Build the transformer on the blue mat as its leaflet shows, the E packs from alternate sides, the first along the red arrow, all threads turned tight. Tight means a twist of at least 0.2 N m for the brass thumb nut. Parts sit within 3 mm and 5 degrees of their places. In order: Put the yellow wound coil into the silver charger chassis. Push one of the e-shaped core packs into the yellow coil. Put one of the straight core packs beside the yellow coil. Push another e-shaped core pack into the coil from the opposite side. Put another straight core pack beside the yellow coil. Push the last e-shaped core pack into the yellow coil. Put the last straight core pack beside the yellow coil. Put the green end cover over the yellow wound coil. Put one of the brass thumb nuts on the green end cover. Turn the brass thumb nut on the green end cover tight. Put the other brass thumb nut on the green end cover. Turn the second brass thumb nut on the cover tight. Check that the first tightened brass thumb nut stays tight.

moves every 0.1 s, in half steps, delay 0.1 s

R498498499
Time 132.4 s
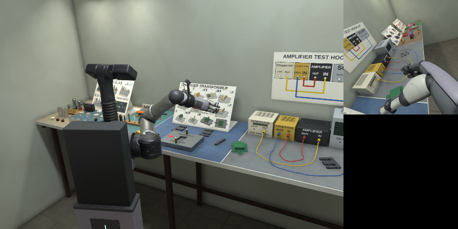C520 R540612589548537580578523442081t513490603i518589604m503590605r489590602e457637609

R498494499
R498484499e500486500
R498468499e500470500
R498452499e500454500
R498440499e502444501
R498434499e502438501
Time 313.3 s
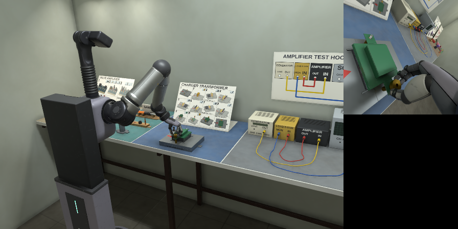C520 R495668627499600500597501475016t511524604i520553605m505553605r491535547e484564588

R501496498498648499500t505526489i498491497m500489495r500501500
R499498497498648499500t506526490
R500498496496648499500t506525490m500490495e483522547
R498498495496646499500t506523492i498492497m500491496e451504563
R499496497498620499500t502511497i499496499m500496498e443494562
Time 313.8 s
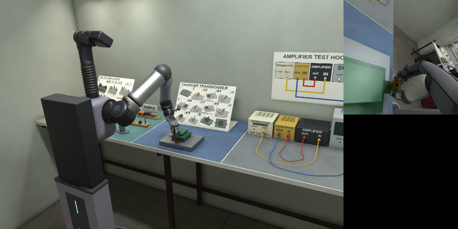C520 R495668627499600500530500405017t511523604i520553605m505553605r491536547e484571598

R498496499501582498500t499500500i500501500m500501500e453494547
R500496500503514499500t499499500i500502500m500502500e442486542
R500498500503444499500t500498500i500503500m500503500
R499496502501390498500t501497499i500504500m500504500
R497496501500362500500t502496499m500505500r500499503
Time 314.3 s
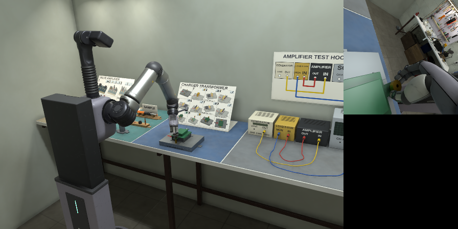C520 R495668627499600501506501400023t510521604i520555605m505556605r491536547e472569608

R498496499500352500500t502497500i500503500m500503500r500498505
R498498499500350500500t502499501r500498506e426452492
R497498501500356500500r500499505
R496498500501364498500i500501500e417468499
R496498500500376500500t501501500r500500502e416480507
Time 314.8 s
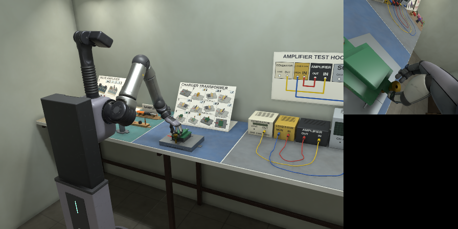C520 R496668628500600500588500452029t512518605i520559605m505560605r491534554e457559608

R492498497499394502500e462482494
R491500495497410503500e535480462
R492502497499418504500e602478427
R497502501501410503500e651488385
R498500506502392501500e675506343
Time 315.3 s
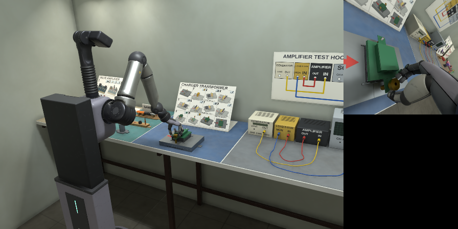C520 R495668627499600499599501514029t513518605i520559605m505560605r491534555e454555604

R496498505504376501500t500505500i500497501m500496501e677532310
R497496503504362500500e655556295
R497498501504372500500t500505500i500496500m500496500e613562320
R497500501503412497500t500505500i500494500m500495500
R497500501503454499500t500503499i500497499m500498499
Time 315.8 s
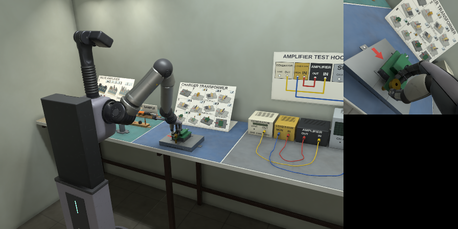C520 R495668627499600499550501587021t513523605i520557606m505556605r491534555e486560570

R495500502501484498500t501515495i499492497m500493497r500500499
Rt502525489i498487495m500488494r500500497
R497498501t503529487i498486495m500487494
R497498501500504500500i498486495m500486494
R499498504500536500500r500500498e496498516
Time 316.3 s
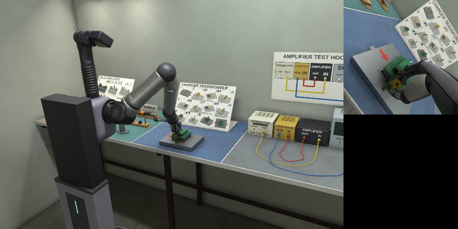C520 R495668627500600500539500592017t513525604i520554605m505554605r491534552e489563563

R499498504500580500500r500500498
R499498502500618500500t503528488r500500498e482490579
R499498502498638499500
R500498500498646499500t505529488i498488496r500501498
R500498500498648499500
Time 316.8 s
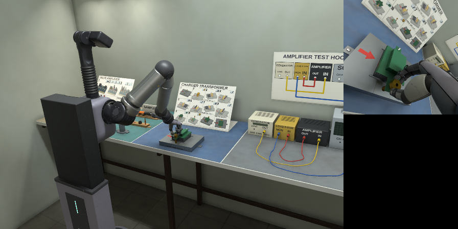C520 R495668627499600500585501552017t511524604i520553605m506554605r491534550e487562572

R500498500498648499500t506527489m499487494r500501498
R500498500498648499500t506526490i498490497r500501498
R500498500498648499500t506525490i498491497m498489495e493532570
R500498500498648499500i498492497
R500498500498648499500t506523491e513546541
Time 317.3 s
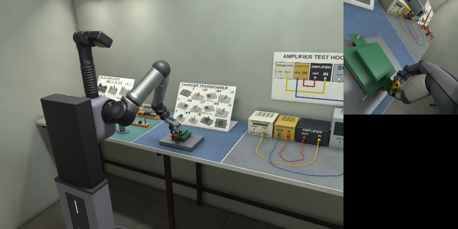C520 R495668627499600501589501455017t511524604i521552605m505554605r491536547e483565591

R499498497498648499500m500491496e505538538
R500498496496648499500t506525490i498491497m501490496e480520548
R500498496496646500500t505523491m500491496e448502566
R498498499498618499500t502510498i499496499m500496499e443496562
R500496500501578498500t499500500i500501500m499501500e454496545
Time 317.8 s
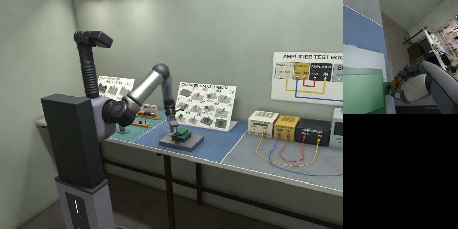C520 R495669627499600499509499400017t513523604i520553605m504552604r491536547e481571601

R500496500503506499500t499499500i500502500m500503500e440484542
R500498500503436499500t500498500i500503500m500504500e425470536
R497498501501384498500t500497500i500504500m500504500
R497496501501360498500m500503500e424452508
R498496499500354500500
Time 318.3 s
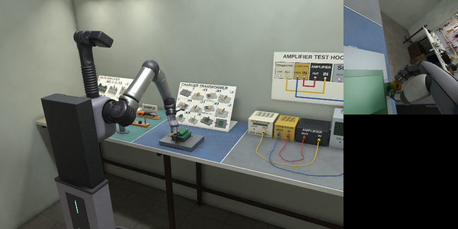C520 R495669627500600500526501404025t512520605i520557605m504557605r491536547e468567609

R498498499500352500500t500499500i500501500r500499503e432452488
R497498501500358500500i500502500m501501500r500498505
R495498502501364498500r500498505e415470500
R496498500500378500500e418480508
R492498497497394501500e469482493
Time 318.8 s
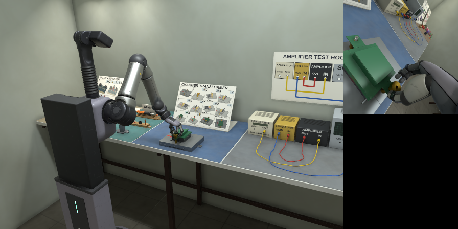C520 R496668628501600501595499470029t512518605i520559605m505559605r491534552e453558608

R493500495497410503500t501501499e543478458
R494502498499418504500e608478422
R497502501501408503500r500500502e655488380
R497500503504392501500t500500501e677508339
R496498505504374501500t500503501i500497501m500496501r500500503e676534307
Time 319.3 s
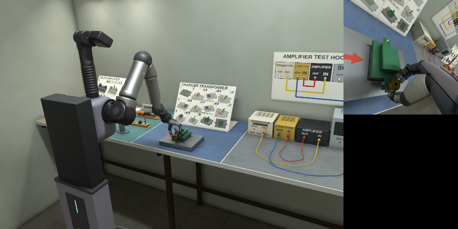C520 R495668627499600499594502534028t513519604i520560605m505559605r491534553e461554599

R497498503504362500500m500496500e651558294
R495498502503376499500t500505500i500496500m500495500e607562326
R496498500503416497500t500506500i500494500m500496500
Rt500504499i500497499m500498499
R495500502501484498500t501515495i499492497m500493497r500500498
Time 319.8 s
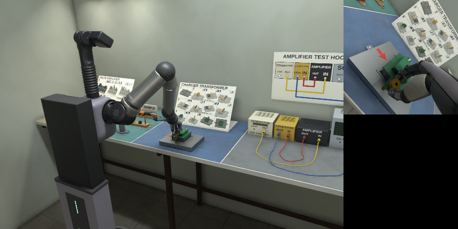C520 R495668627499600500542500591020t513523605i520556606m505555606r491534556e488562565

Rt502525490i498487495m500488494
R497498501t503529487i498485495m500486494r500500497
hold
Rm499485494r500500498
R497498501500506500500m499485493r500500498
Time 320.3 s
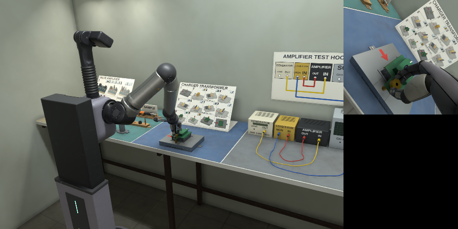C520 R495668627500600500539500592017t513525604i521554605m506554605r491534553e489564562

R499498504500542500500t503525490i497487496m499486494r500500498
R499498504500586500500t503519493i498491497m500490495r500500498
R499498502500622500500i498491497r500500498e481488585
R499498502498638499500t504521492r500501498
R500498500498644499500t504523492i498490497m500489496r500501498
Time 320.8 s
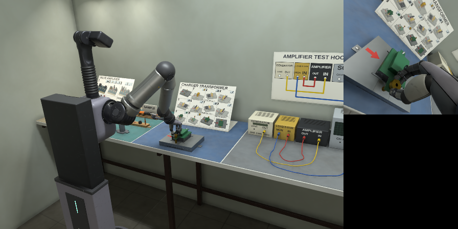C520 R495668627499600500568500573017t512524604i520553605m505554605r491534550e488563569

R500498500498646499500t505527489i498489496m499488495r500501498
R500498500498648499500i498488496
R500498500498648499500i498489496r500501499
R500498500498648499500t505526490e494534568
R498498499498648499500
